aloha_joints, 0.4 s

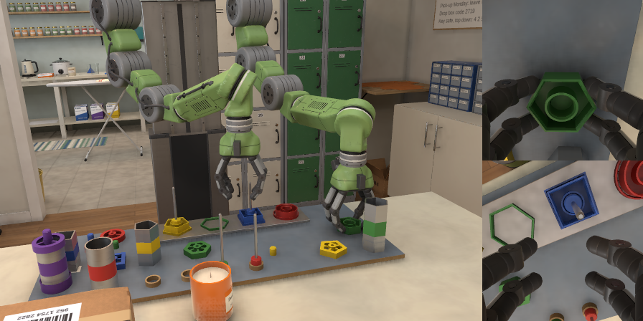R joints -32 13 34 62 125 141 89, 493 63 977, 0 0 -100, 37 93 0, 42, tips 18 -29 147, 18 29 147, -18 29 147, -18 -28 147. L joints 13 12 40 40 144 112 41, 567 310 892, 0 0 -100, -1 100 0, 37, tips 19 25 147, 18 -27 146, -18 -28 146, -18 26 147. Torso joints 826. Base. Camera 1380 -141 1335, -93 21 -30, 23 97 -3
[0.226, 0.212, 0.696, 0.691, 2.510, 1.946, 0.717, 0.29, 0.019, 0.025, 0.147, 0.018, -0.027, 0.146, -0.018, -0.028, 0.146, -0.018, 0.026, 0.147, -0.560, 0.226, 0.602, 1.085, 2.190, 2.462, 1.551, 0.34, 0.018, -0.029, 0.147, 0.018, 0.029, 0.147, -0.018, 0.029, 0.147, -0.018, -0.028, 0.147, 0.826, 0.000, 0.000, 0.000]

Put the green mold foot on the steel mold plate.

[0.168, 0.192, 0.766, 0.708, 2.449, 2.048, 0.712, 0.18, 0.018, 0.015, 0.144, 0.018, -0.013, 0.142, -0.018, -0.013, 0.142, -0.018, 0.011, 0.142, -0.350, 0.252, 0.613, 1.037, 2.203, 2.435, 1.335, 0.38, 0.018, -0.032, 0.147, 0.018, 0.032, 0.147, -0.018, 0.032, 0.147, -0.018, -0.032, 0.147, 0.826, 0.000, 0.000, 0.000]
